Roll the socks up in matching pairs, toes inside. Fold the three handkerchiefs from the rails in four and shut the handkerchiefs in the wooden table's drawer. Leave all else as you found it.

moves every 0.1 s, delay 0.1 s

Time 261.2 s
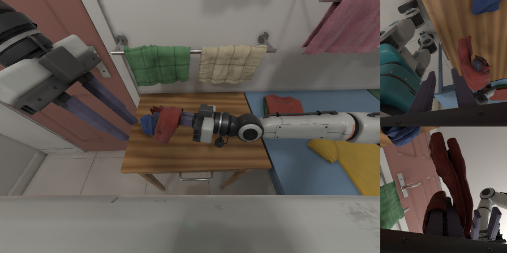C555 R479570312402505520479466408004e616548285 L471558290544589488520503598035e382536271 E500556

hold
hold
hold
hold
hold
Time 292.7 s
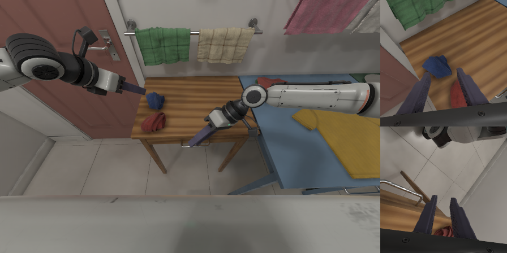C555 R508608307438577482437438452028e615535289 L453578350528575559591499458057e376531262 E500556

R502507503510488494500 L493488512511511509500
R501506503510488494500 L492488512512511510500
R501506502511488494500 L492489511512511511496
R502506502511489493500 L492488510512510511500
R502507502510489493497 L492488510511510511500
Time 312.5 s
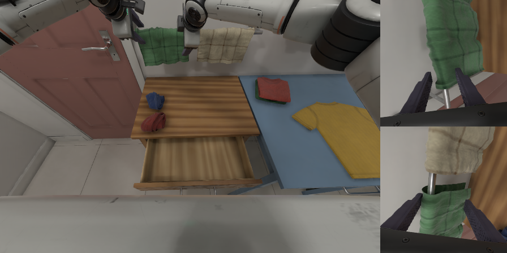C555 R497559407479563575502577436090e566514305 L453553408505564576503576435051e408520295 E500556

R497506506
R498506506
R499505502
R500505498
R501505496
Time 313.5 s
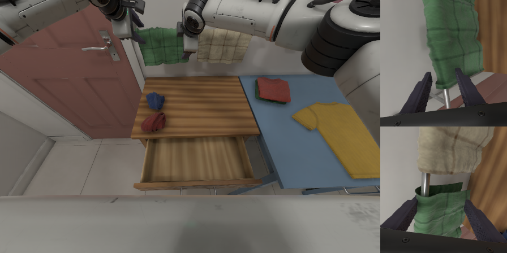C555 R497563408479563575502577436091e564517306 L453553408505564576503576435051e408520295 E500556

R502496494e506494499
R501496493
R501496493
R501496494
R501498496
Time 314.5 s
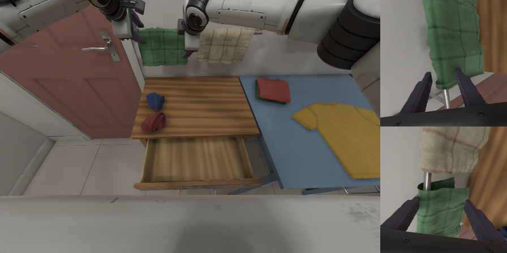C555 R498560405479563575502577436091e568513305 L453553408505564576503576435051e408520295 E500556

hold
hold
hold
hold
hold
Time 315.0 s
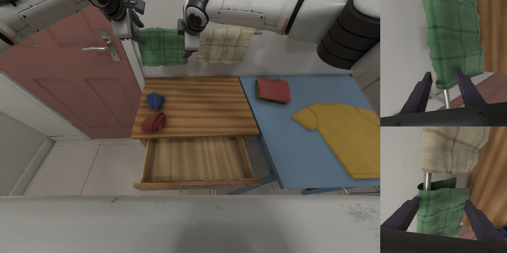C555 R498560405479563575502577436091e568513305 L453553408505564576503576435051e408520295 E500556

hold
hold
hold
hold
hold
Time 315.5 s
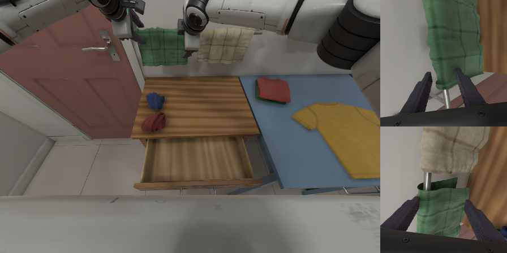C555 R498560405479563575502577436091e568513305 L453553408505564576503576435051e408520295 E500556

hold
hold
hold
R500498501500500500497 L500500500500500500497
R499495504
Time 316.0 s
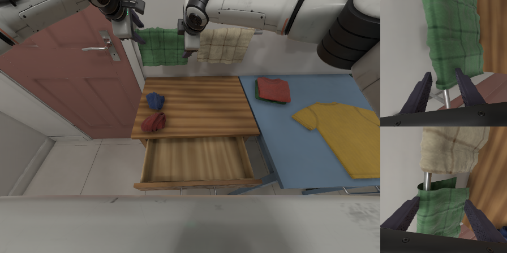C555 R498560405479563575502577436091e568513305 L453553408505564576503576435051e408520295 E500556

R499492506500500500497
R500491506 L500500501500501500497
R500491506500500500497
R500492506 L501500500500500500497
R500492505500500500497
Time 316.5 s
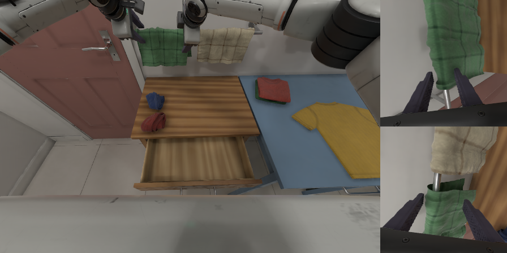C555 R497556408479563575503577436085e565513305 L453553409506564576502576435042e408520295 E500556

R500493505 L500500500501500500497
R500493504500500500497
R500496503 L500500500500500500497
R500498502500500500497
L501499500500500500497
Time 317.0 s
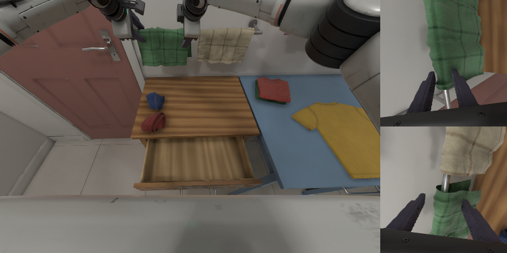C555 R498553410479564574503576435076e563512305 L453553409506564577502577436036e408520295 E500556

R500500500500500500497 L500500500
L500500500500500500497
R500500500500500500497
L500500500500500500497
R500500500500500500497
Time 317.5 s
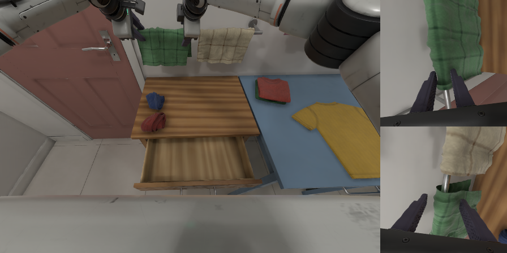C555 R497553410479564574503576435070e563513305 L453553409506564577502577436027e408520295 E500556

L500500500500500500497
R500500500500500500497
L500500500500500500497
R500500500500500500497
L500500500500500500497
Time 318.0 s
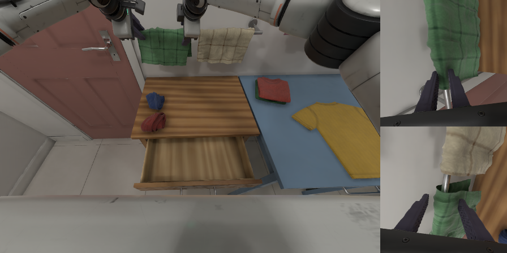C555 R497553410479564574503576435061e563513305 L453553409506564577502577436021e408520295 E500556

R500500500500500500497
L500500500500500500497
R500500500500500500497
L500500500500500500497
R500500500500500500497
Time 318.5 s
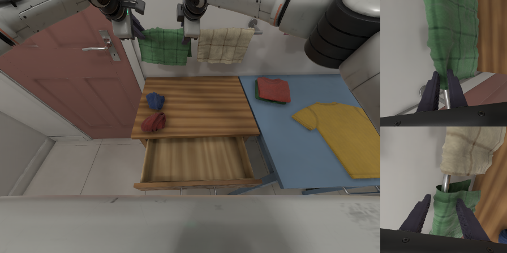C555 R497553410479564574503576435055e563513305 L453553409506564577502577436017e408520295 E500556

hold
R500500500500500500497
hold
R500500500500500500497
hold
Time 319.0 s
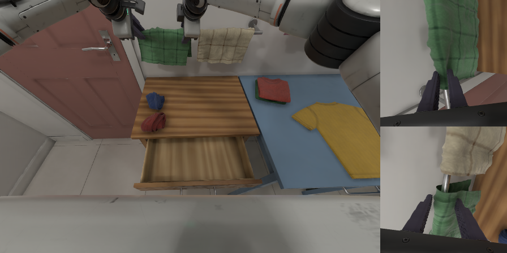C555 R497553410479564574503576435046e563513305 L453553409506564577502577436016e408520295 E500556

R500500500500500500497
hold
R500500500500500500497
hold
R500500500500500500497
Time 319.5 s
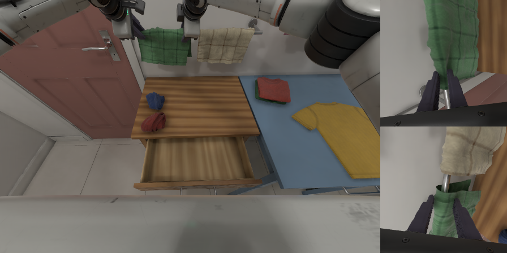C555 R497553410479564574503576435040e563513305 L453553409506564577502577436016e408520295 E500556

hold
R500500500500500500497
hold
R500500500500500500497
hold
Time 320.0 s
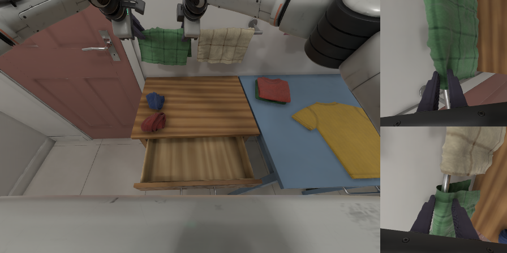C555 R497553410479564574503576435031e563513305 L453553409506564577502577436016e408520295 E500556

R500500500500500500497
hold
R500500500500500500497
hold
R500500500500500500497
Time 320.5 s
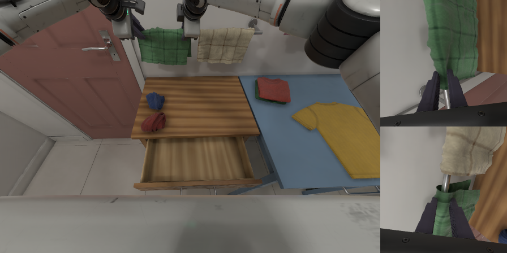C555 R497553410479564574503576435025e563513305 L453553409506564577502577436016e408520295 E500556

hold
R500500500500500500497
hold
R500500500500500500497
hold
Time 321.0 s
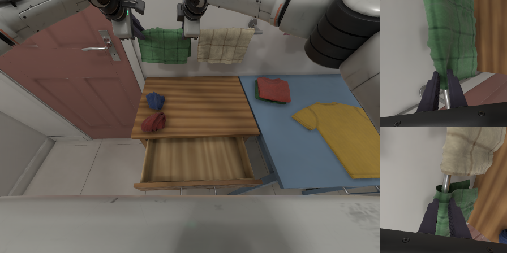C555 R497553410479563575503577436017e563512305 L453553409506564577502577436016e408520295 E500556

R500501499500500500497
hold
hold
hold
hold
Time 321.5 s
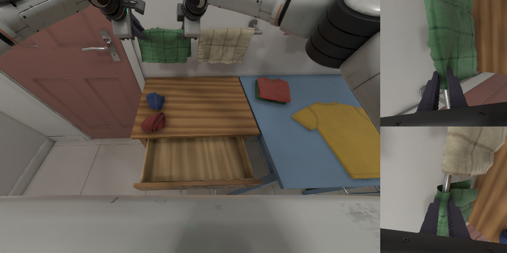C555 R498553410479563575503577436016e563512305 L453553409506564577502577436016e408520295 E500556

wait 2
R500500497 L499499499
R501498495 L499497497
R501497494499501499500 L499496495e496495497
R501497494 L499495494
R501497494499500500497 L499495494
R502498495499500500497 L499497495500500500497
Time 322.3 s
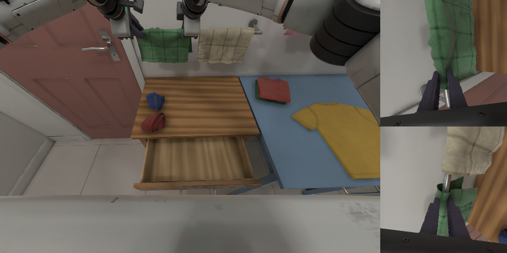C555 R498551408480563575503577436015e564511304 L453551407506564577502577436015e406519294 E500556

R502497496 L500498497
R501496496500500500497 L500496496
R501495496500500500497 L500495495499500500497
R501496496 L500496495499500500497
R501496496 L499497496
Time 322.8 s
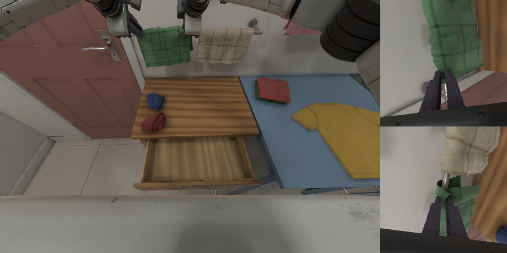C555 R498550406480564574503576435011e566509304 L453549404506564577502577436011e405518293 E500556

R501497496 L499498497500500500497
hold
hold
hold
hold
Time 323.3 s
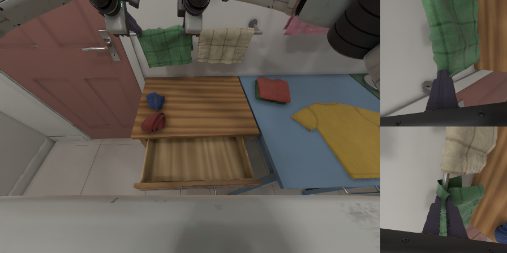C555 R499549404480564574503576435011e568508304 L452548403506564576502576435000e404518292 E500556

hold
hold
L500500500
hold
hold
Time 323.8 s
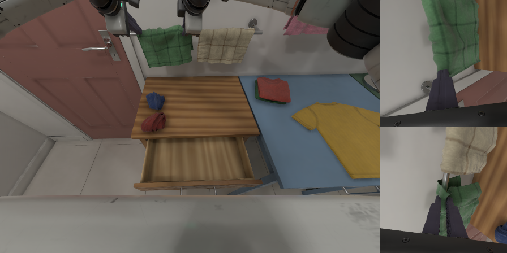C555 R499549404480564574503576435011e568508304 L452548403506564576502576435000e404518292 E500556

hold
hold
hold
hold
hold
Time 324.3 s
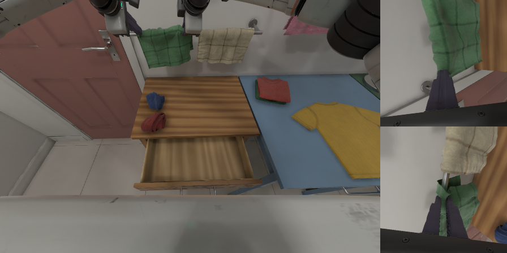C555 R499549404480564574503576435011e568508304 L452548403506564576502576435000e404518292 E500556

hold
hold
hold
hold
hold
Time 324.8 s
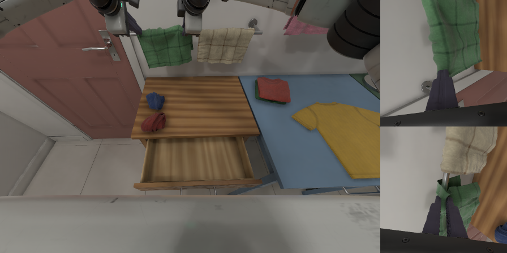C555 R499549404480564574503576435011e568508304 L452548403506564576502576435000e404518292 E500556

hold
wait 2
R500500500500500500497 L500500500500500500523
L501502498
L502504497500500500540
L501505497500500500540
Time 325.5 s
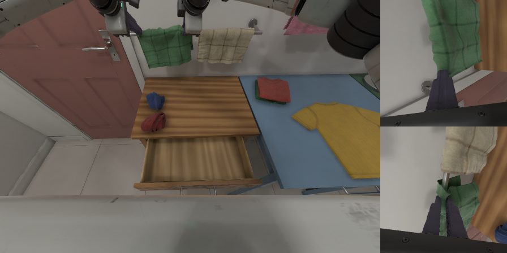C555 R499549404480564574503576435011e568508304 L452549403506564576502576435004e404518292 E500556

L501505497500500500540
L502505497500500500523
L502504497500500500526
L502504497
L502505497
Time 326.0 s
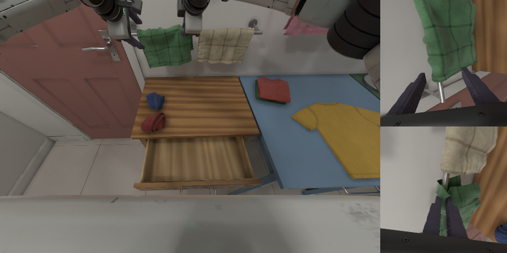C555 R499549404480564574503576435011e568508304 L453551401506564576502576436088e403519291 E500556

L501508502
L501511507
L501513510
L501512509
L501509504
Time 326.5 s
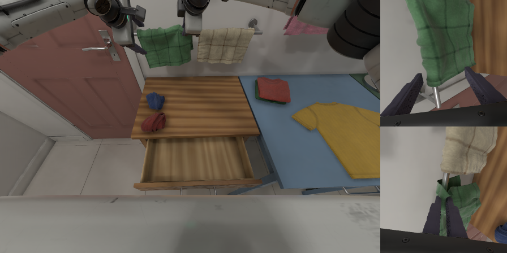C555 R499549404480564574503576435011e568508304 L454556403506564576502576435091e404521293 E500556

L500507498
L500506496
L500505496
L500503497
L500501499
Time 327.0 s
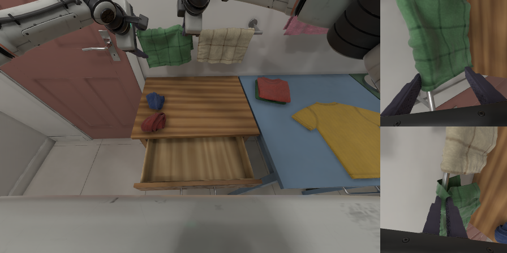C555 R499549404480564574503576435011e568508304 L454560403506564576502576436091e404523293 E500556

L501503501
L501505503
L500506505
L500506505
L501505504
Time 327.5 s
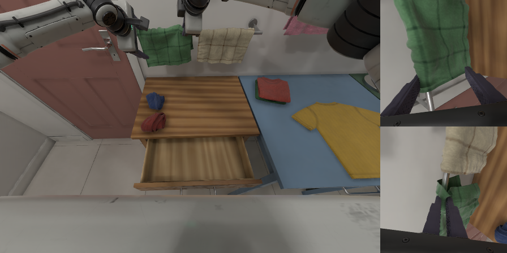C555 R499549404480564574503576435011e568508304 L454561404506564577502577436091e404524293 E500556

L501505503
L500504502
hold
hold
hold
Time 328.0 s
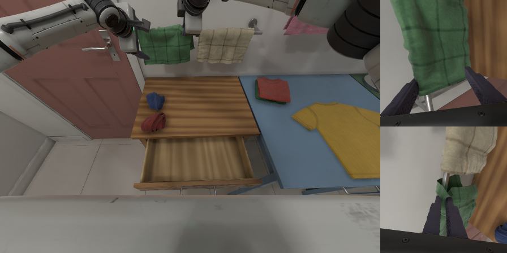C555 R499549404480564574503576435011e568508304 L455563406506564577502577436091e406524294 E500556

hold
hold
hold
hold
hold
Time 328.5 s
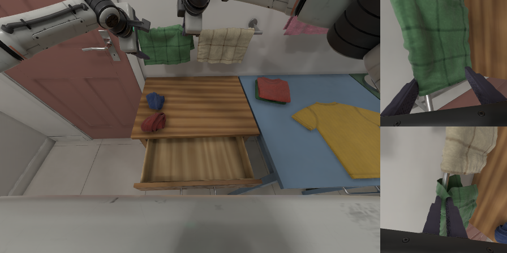C555 R499549404480564574503576435011e568508304 L455563406506564577502577436091e406524294 E500556

hold
hold
hold
hold
hold
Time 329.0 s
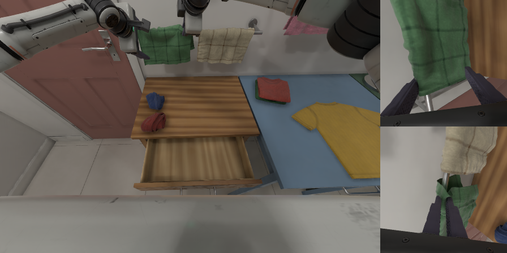C555 R499549404480564574503576435011e568508304 L455563406506564577502577436091e406524294 E500556

hold
L500501499
L500500498
L500500497
L500499496
L500499496500500500496
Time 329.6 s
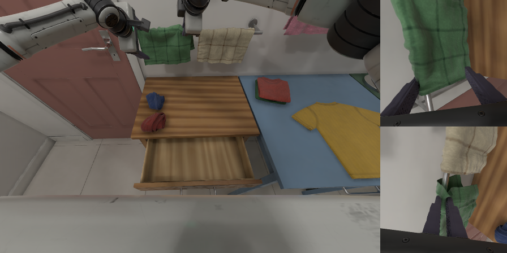C555 R499549404480564574503576435011e568508304 L455562405506564577502577436092e405524294 E500556

L500497499
L500495503
L500492505
L500491506
L499492507500500500496
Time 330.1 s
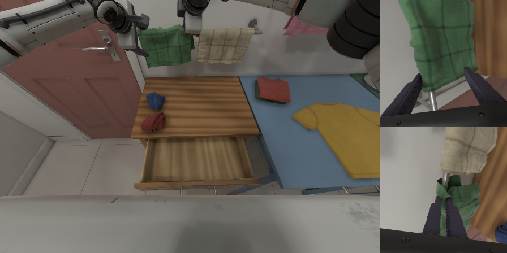C555 R499549404480564574503576435011e568508304 L455560406506564576502576436088e406523294 E500556

L500492507
L500491506500500500496
L500492506
L500494505500500500496
L500496504
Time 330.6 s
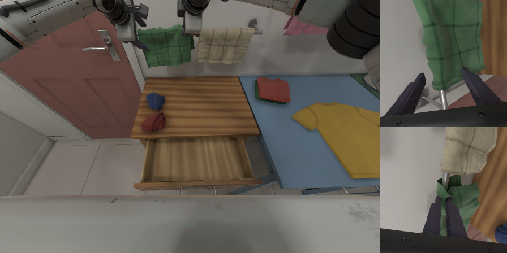C555 R499549404480564574503576435011e568508304 L454556410506565576502576435076e409522296 E500556

L500498502501500500496
hold
L499501499500500500496
L500500500
L500500500500500500496
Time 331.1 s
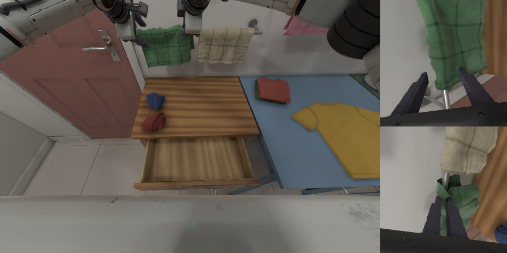C555 R499549404480564574503576435011e568508304 L454555410506564576502577436068e410521296 E500556

hold
L500500500500500500496
hold
L500500500500500500496
hold
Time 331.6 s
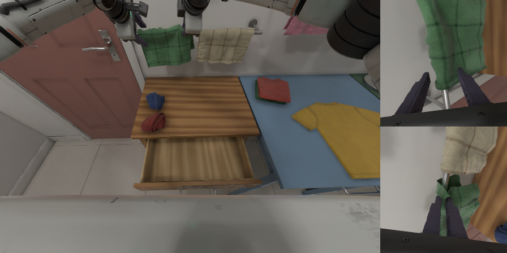C555 R499549404480564574503576435011e568508304 L454555410506564577502577436056e410521296 E500556

L500500500500500500496
hold
L500500500500500500496
hold
L500500500500500500496
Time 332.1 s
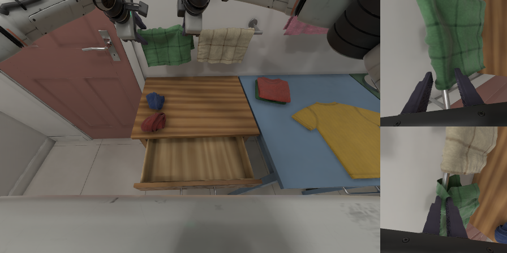C555 R499549404480564574503576435011e568508304 L454555410506564577502577436048e410521296 E500556

hold
L500500500500500500496
hold
L500500500500500500496
hold
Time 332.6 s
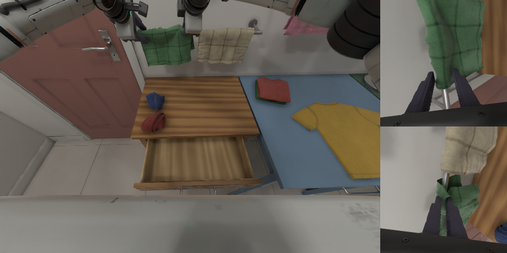C555 R499549404480564574503576435011e568508304 L454555410506564577502577436036e410521296 E500556

L500500500500500500496
hold
L500500500500500500496
hold
L500500500500500500496
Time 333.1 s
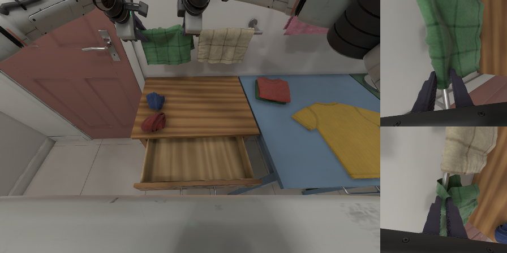C555 R499549404480564574503576435011e568508304 L454555410506564577502577436028e410521296 E500556

hold
L500500500500500500496
hold
L500501500500500500496
hold
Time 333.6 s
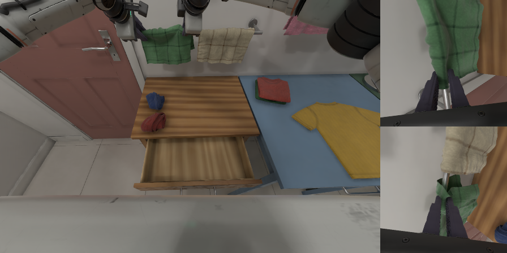C555 R499549404480564574503576435011e568508304 L454554410506564577502577436017e410521296 E500556

L500502499499500500496
hold
hold
hold
hold
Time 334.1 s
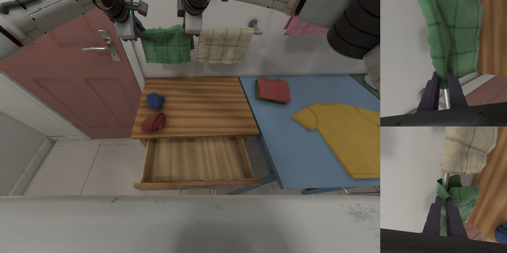C555 R499549404480564574503576435011e568508304 L454554410506564577503577436016e410521296 E500556

hold
hold
L500500497
L500498495
L500497493e496493497
L500496492e495495497
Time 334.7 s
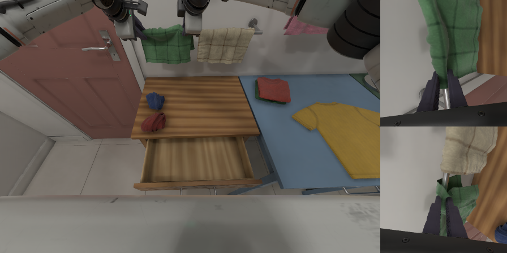C555 R499549404480564574503576435011e568508304 L454554410506564577503577436016e409521296 E500556

L499496492e495496497
L499497493e496498498
L499497493e496500498
L499497493e497497498
L499498494500499500496
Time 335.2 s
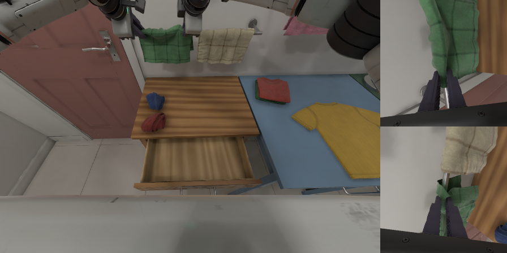C555 R499549404480564574503576435011e568508304 L454552406506564577502577436013e407520294 E500556

L500497495
L499495495
L499495495
L500496495499500500497
L500496496
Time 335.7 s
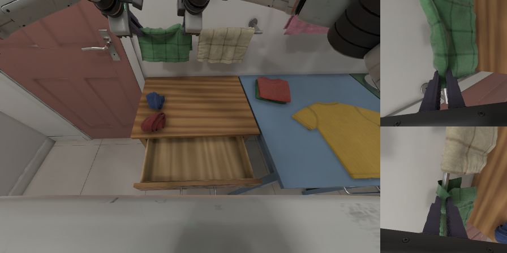C555 R499548404480564574503576435011e568508304 L454549404505564577503577436011e405518293 E500556

L500497497
hold
hold
hold
hold
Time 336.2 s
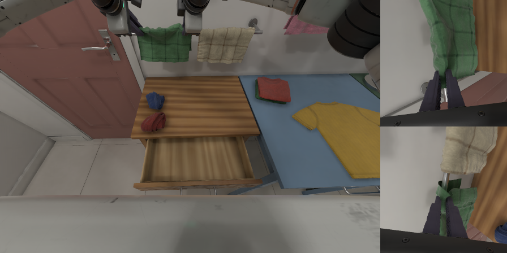C555 R499548404480564574503576435011e568508304 L454548402506564576503576435011e405517292 E500556

hold
hold
hold
hold
hold
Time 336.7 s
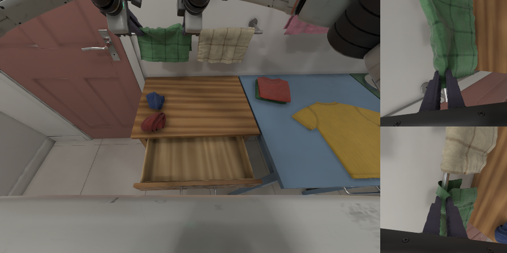C555 R499548404480564574503576435011e568508304 L454548402506565576503576435011e405517292 E500556

hold
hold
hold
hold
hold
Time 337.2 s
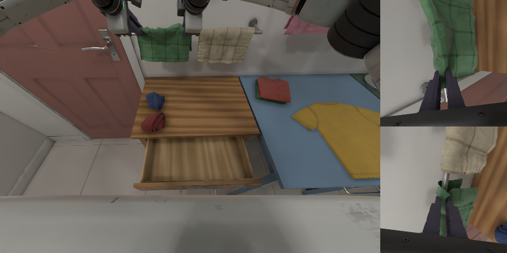C555 R499548404480564574503576435011e568508304 L454548402506565576503576435011e405517292 E500556

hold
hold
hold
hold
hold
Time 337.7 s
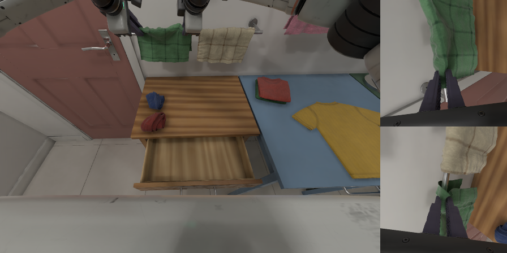C555 R499548404480564574503576435011e568508304 L454548402506565576503576435011e405517292 E500556

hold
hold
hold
R500497498 L500498499
R501494497499501499500 L500495497
R501491495498501499500 L499490495499500501500
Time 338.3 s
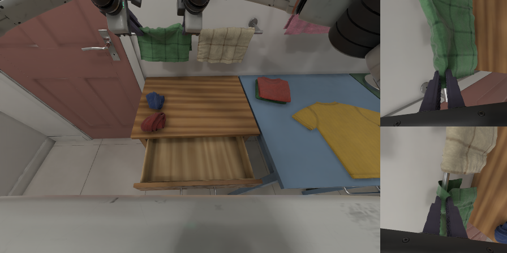C555 R499548404480564574503576435011e568508304 L454548402506565576503576435011e405517292 E500556

R500488493498501499500 L499487494498500501500
R501485491498502499500 L500485492497500500500
R501483490497502498500 L500484490496500500500
R501484490496502498500 L500483490497500500500
R502483490497502498500 L501484491497500501500
